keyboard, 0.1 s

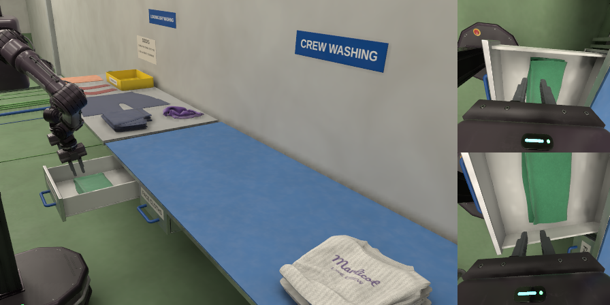R -657 776 1577, 14 99 10, 83 -17 54, 26. L -782 776 1769, 14 99 9, 83 -17 54, 26. Base. Camera 1629, 1 39 92, 100 -2 0

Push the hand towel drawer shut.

R> r3 L> r3
